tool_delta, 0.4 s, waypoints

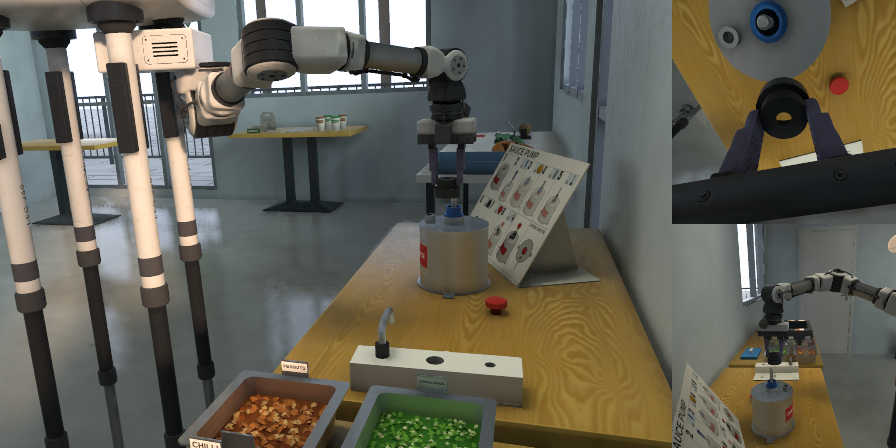R 218 213 1179, 1 100 0, 93 0 -36, 40. Base. Camera 467, -1 25 97, 100 5 0

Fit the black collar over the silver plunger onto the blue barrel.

R570501469500500472495 B500500500
